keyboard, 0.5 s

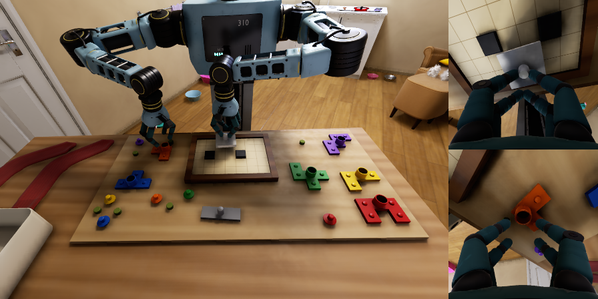R -250 454 574, -10 99 9, -70 0 -72, 38, tips 19 -27 131, 19 27 131, -19 27 131, -19 -27 131. L -8 441 583, 2 100 3, -97 1 26, 12, tips 19 15 130, 19 -14 130, -19 -6 128, -19 6 128. Base. Camera 522, -3 67 74, 100 4 0

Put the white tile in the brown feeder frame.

L> a1 f3 w1 x12
